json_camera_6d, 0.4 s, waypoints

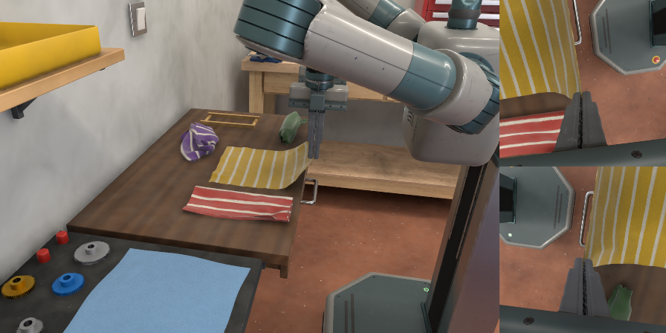R 201 -128 1180, 0 90 44, -98 -9 18, 2. L 156 -34 992, -1 90 45, 98 10 -19, 2. Base. Camera 1333, 1 -89 -45
{"right": {"position": [0.201, -0.128, 1.180], "rotation": [-0.207, 0.434, -0.877, -0.978, -0.094, 0.185], "gripper": 0.002}, "left": {"position": [0.156, -0.034, 0.992], "rotation": [0.213, -0.434, 0.875, 0.977, 0.100, -0.188], "gripper": 0.002}, "base": [0.000, 0.000, 0.000]}

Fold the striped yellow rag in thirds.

{"right": {"position": [0.194, -0.128, 1.182], "rotation": [-0.207, 0.431, -0.878, -0.978, -0.078, 0.192], "gripper": 0.001}, "left": {"position": [0.150, -0.033, 0.993], "rotation": [0.213, -0.432, 0.876, 0.977, 0.084, -0.196], "gripper": 0.005}, "base": [0.000, 0.000, 0.000]}
